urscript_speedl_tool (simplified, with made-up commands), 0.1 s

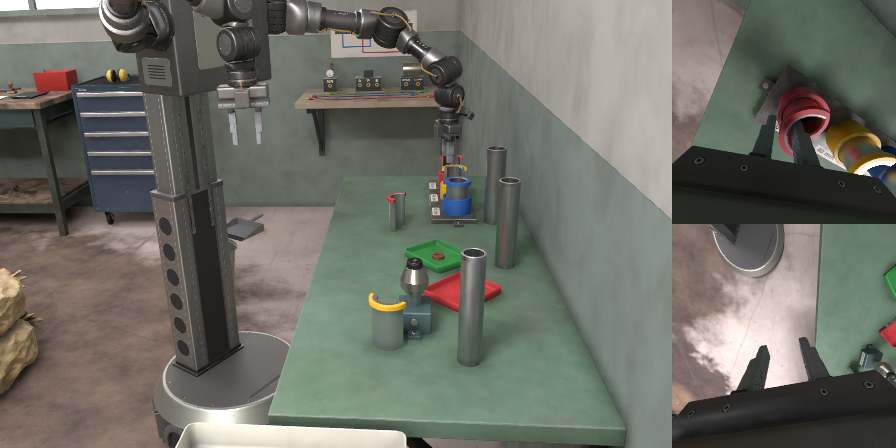R -212 317 1371, 0 100 0, 100 0 6, 42. L 348 545 1975, 0 100 0, 24 0 -97, 23. Base. Camera 646, -1 36 93, 100 4 0

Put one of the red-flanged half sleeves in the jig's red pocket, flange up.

right: speedl(in_tool([0.000, 0.000, 0.000, 0.00, 0.00, 0.00]), a=5)
right: rq_move(158)
left: speedl(in_tool([0.000, 0.000, 0.000, 0.00, 0.00, 0.00]), a=5)
left: rq_move(196)
set_base([0.000, 0.000, 0.00])
